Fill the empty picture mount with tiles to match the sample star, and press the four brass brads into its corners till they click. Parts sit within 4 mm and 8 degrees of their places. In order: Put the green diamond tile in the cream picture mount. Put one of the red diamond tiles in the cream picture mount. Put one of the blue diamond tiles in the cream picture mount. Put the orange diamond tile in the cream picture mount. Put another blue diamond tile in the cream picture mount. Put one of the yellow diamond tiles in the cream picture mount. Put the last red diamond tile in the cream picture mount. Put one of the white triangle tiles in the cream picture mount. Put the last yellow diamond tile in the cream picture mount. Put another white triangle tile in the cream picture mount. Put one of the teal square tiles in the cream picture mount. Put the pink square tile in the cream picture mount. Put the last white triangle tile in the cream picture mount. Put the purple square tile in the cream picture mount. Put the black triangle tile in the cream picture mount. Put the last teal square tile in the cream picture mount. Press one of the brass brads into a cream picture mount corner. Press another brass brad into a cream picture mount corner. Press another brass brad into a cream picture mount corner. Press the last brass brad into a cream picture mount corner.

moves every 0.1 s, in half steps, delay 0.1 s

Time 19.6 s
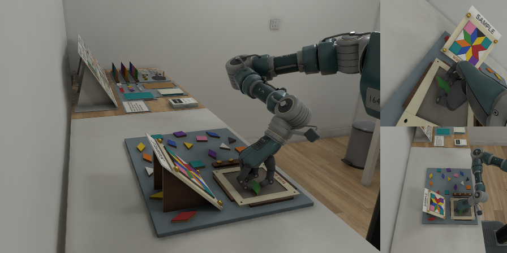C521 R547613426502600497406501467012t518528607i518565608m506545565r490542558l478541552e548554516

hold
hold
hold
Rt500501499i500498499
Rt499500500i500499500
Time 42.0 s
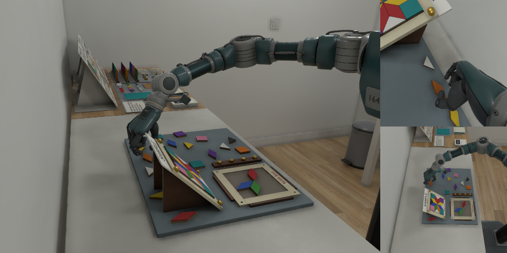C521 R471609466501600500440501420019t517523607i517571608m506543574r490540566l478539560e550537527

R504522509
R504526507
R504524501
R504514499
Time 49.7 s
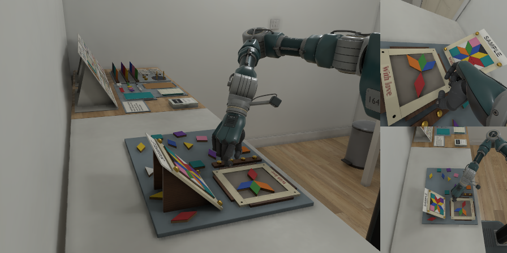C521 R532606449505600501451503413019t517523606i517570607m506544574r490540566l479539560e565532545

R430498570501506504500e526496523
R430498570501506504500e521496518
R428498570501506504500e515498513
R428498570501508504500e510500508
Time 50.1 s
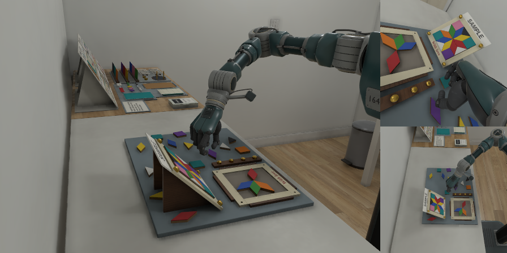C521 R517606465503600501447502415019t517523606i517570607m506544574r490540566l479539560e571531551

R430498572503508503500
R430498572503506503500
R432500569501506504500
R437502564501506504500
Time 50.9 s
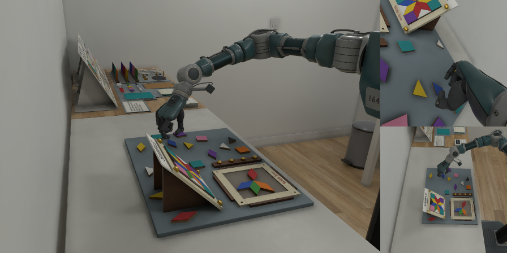C521 R489608493500600501440501420019t517523606i517570607m506544574r490540566l479539560e570533550

hold
hold
R504514501
R507530504
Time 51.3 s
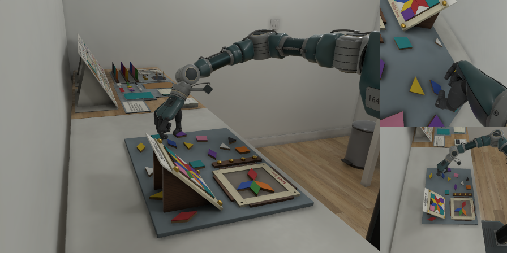C521 R488608494500600501440501420019t517523606i517570607m506544574r490540566l479539560e570534550

R507534503
R504528501e495502495
R504518499
hold
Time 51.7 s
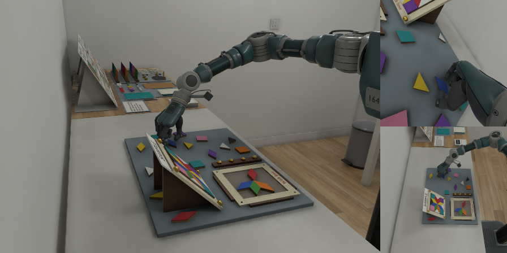C521 R488615495500600501440501420019t517523606i517570607m506544574r490540566l479539560e569535549

hold
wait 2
Rt500502500i500497500
Rt501505500i501495500
hold
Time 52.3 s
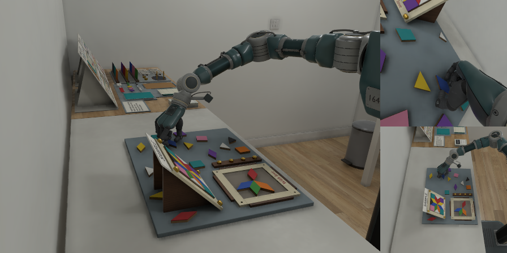C521 R488616495500600501440501420018t517523606i517570607m506544574r490540566l479539560e569535549

Ri500495500
Rt500502500i500495500
Rt499499500i500499500
Rt500501499i501498498m500500497r500500498l500500498
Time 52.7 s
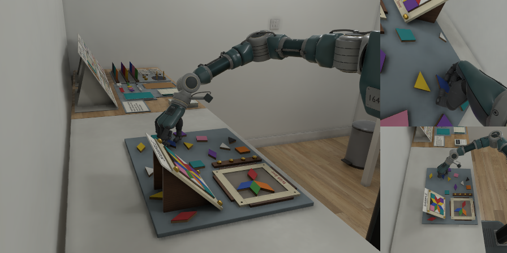C521 R488616495499600501440501420012t517527606i517565608m506544574r490540566l479539560e569535549

Rr500500497
R504496499t501504499i501496499m500500497l501500497
R505480497m500500497r500500497
R510462491502498500500t500503499i500496499m500500497r500500497l501500498
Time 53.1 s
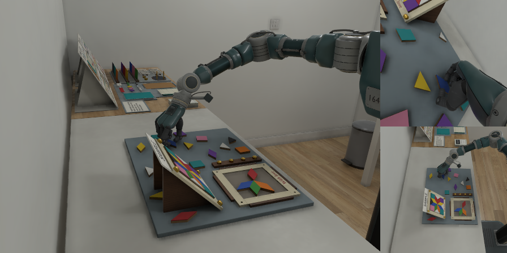C521 R489615495500600501440501420012t518527606i518565608m506544570r490540563l479539557e569535549

R531456474502488500500m500500497r500500497l500500498
R555462454500478500500i500495498m500500497r500500497l500500498
R570476439500470500500
R577492433500468500500m500501498r499501498l500501498
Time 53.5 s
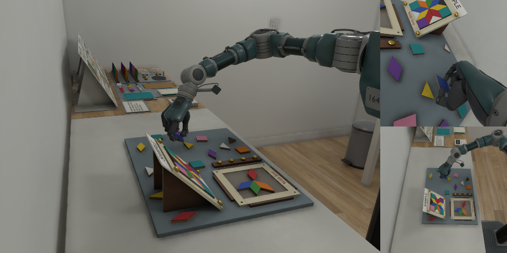C521 R496607488499600502450501413011t518528607i518565608m506544566r491540559l479539554e572533551

R580500430500468500500
R581500432500466498500
R580498430500466498500r500502499l500501499e488494494
R580500430500466500500
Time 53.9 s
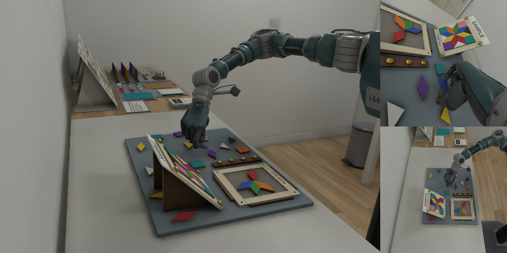C521 R513607473499600501473501404012t518528607i518565608m506545565r490541558l479540553e573533552

R580498430500468500500
R581500432500468498500
R581500432500466498500
R581500432500466498500
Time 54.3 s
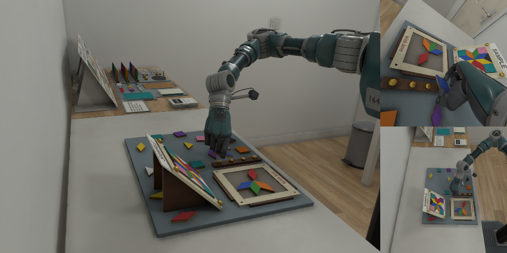C521 R530607458499600501498501400012t518528607i517565608m506545565r490542557l478541552e569533549

R580500430500468500500e463498465
R578500430500468500500e457494457
R575504435500470500500
R569510443501474498500
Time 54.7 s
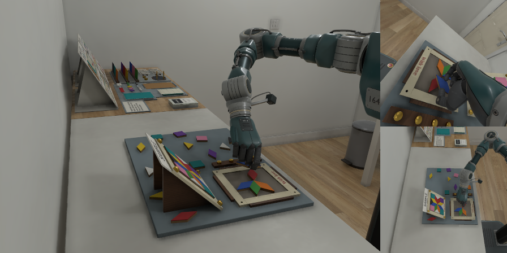C521 R547607443499600501523501403012t518528607i517565608m506545565r490542557l478541552e560532541

R553514455500484498500
R534516471
R518512488500498500500
hold
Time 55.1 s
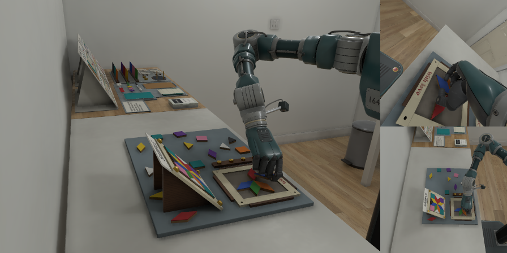C521 R556610435500600501533501405012t518528607i517565608m506545565r490542557l478541552e554534533

hold
hold
R501504498502496500500
R503510497503494497500
R503510495
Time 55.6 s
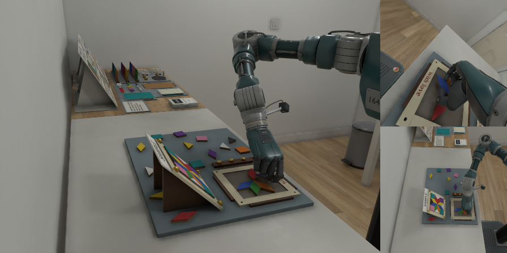C521 R556611435500600502534502406012t518528607i517565608m506545565r490542557l478541552e553534532

R501508498
R502506500
hold
R499500496
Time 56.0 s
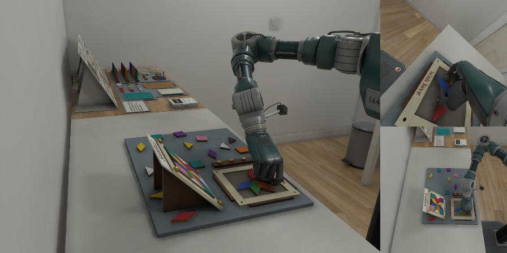C521 R556613435501600503536502407012t518528607i517565608m506545565r490542557l478541552e552535531

hold
R499500496
hold
hold
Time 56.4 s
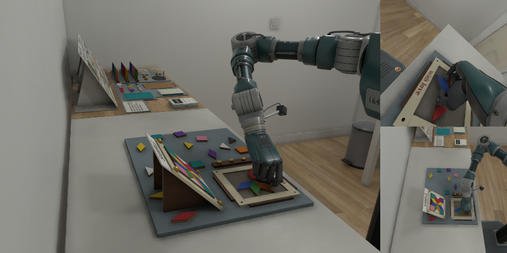C521 R556613434501600503536502407012t518528607i517565608m506545565r490542557l478541552e552536530

R504500499
hold
Rt499503498
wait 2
Rt500501499i501497499
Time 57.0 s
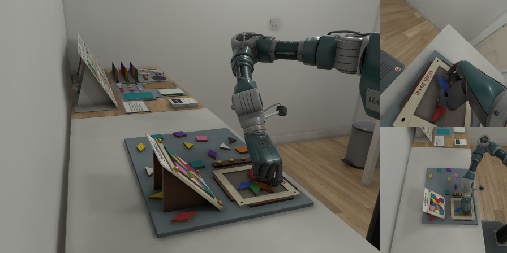C521 R556613434501600503536502407012t518528607i517565608m506545565r490542557l478541552e552536530

Rt501500500i500499500
Rt500499500i500501500
Rt500498500i500502500
Rt500497501i500503500
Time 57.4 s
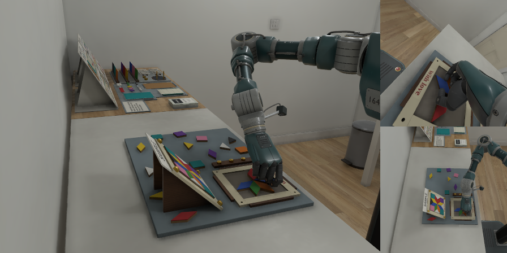C521 R556613434501600503536502407012t518527607i517565608m506545565r490542557l478541552e552536530

Rt499496500i499505500m500500502r500499502l500499501
Rm500499505r500499504l500500503
Rm500499507l500499503
hold
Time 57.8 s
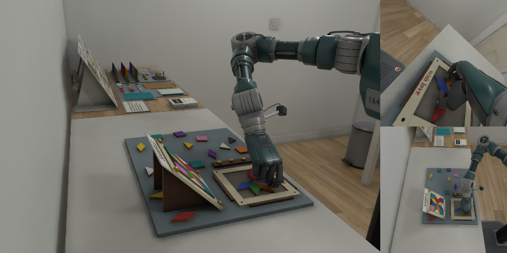C521 R556613434501600503536502407019t517523607i517570608m506544567r490541559l478541553e552536530

Rm500500504r500500502l500500502
R500490500l500500502
R497472503500502500500r500500502
R478464511500510500500r500500502l500500502
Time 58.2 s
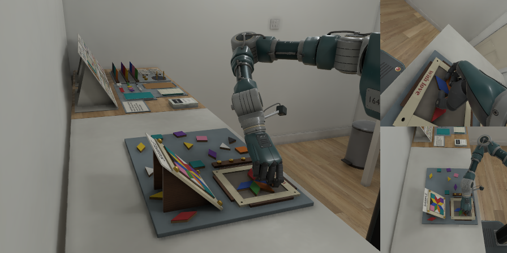C521 R556612434501600503536502407019t517523607i517571608m506544573r490541562l478540556e552535530

R451472526500524502500r500500502
R430482537500532502500r500500502l501500501e527484539
R423490540500534500500
R421496541498536500500r500499501l501499501
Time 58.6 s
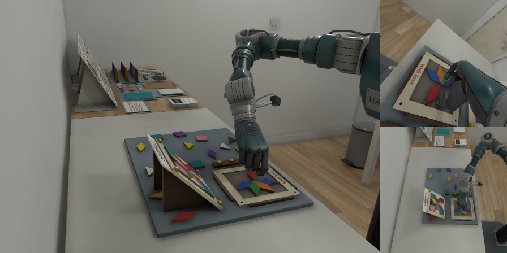C521 R546606440501600503521503402019t517523607i517571608m506544574r490541565l478540558e556532536

R421500541498538500500r500499501
R422498543500536502500
R422498543500536502500
R421498541500536502500
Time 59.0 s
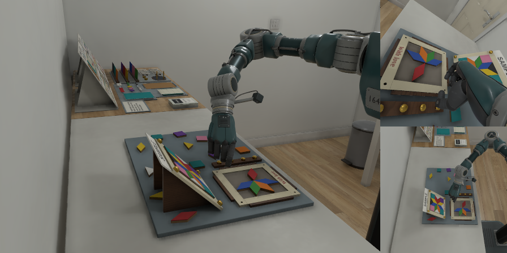C521 R528606449502600502493502400019t517523607i517571608m506544574r490540566l479539559e561532542

R421500541500536502500e503494505
R421498541500536502500
R421498541499536502500
R421498541499536502500
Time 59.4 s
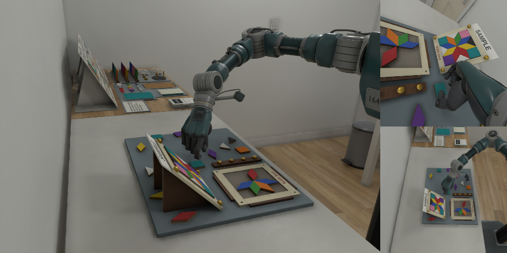C521 R510606459501600501466502406019t517523607i517571608m506544574r490540566l479539559e563531543

R422498543500536502500
R421498541500536502500
R421498541500536502500
R421498541500536502500e482494484
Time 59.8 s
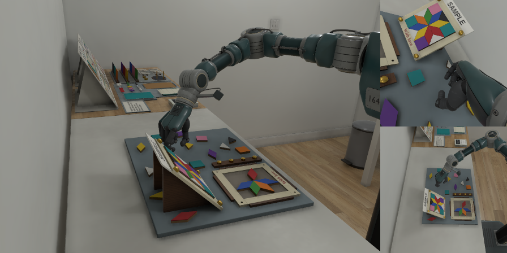C521 R492606468501600501442501419019t517523607i517571608m506544574r490540566l479539559e561532542

R423498540500536502500e480492478
R423498540500536502500
R423502540500534502500
R432504536500526502500
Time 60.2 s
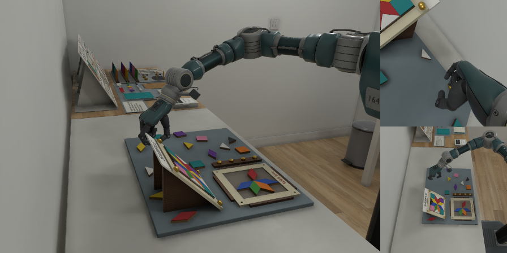C521 R475606478501600501422501437019t517523607i517571608m506544574r490540566l479539559e557531538

R451510526502516501500
R473508515
R493504504500502502500
R502498500
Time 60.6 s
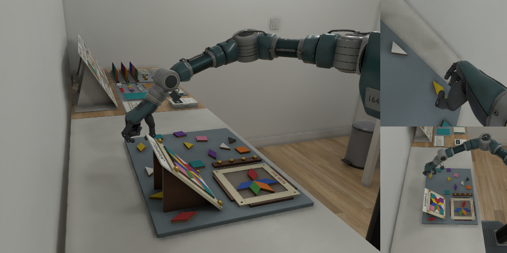C521 R463608484500600501414501448019t517523607i517571608m506544574r490540566l479539559e553533532

hold
hold
hold
R505512505
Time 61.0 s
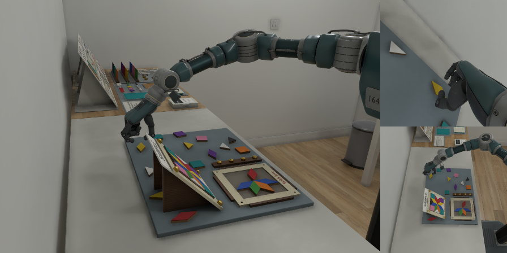C521 R463608484500600501414500449019t517523607i517571608m506544574r490540566l479539559e553533532

R507526511
R507532511
R505528505
R504516499
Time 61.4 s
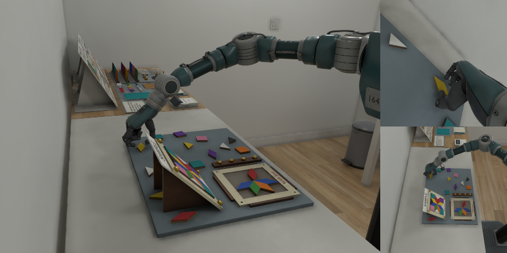C521 R463614486500600501414500449019t517523607i517571608m506544574r490540566l479539559e553536532

hold
hold
R504498499
Rt500503500i500497500
Rt501505500i501494500
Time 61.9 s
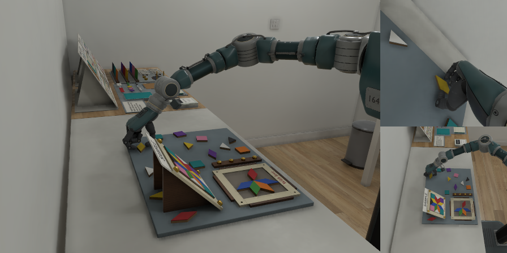C521 R463615486500600501414500449019t517523607i517571608m506544574r490540566l479539559e553537532

hold
Rt500503500i501494500
Ri500497500
Rt499499499i500498498
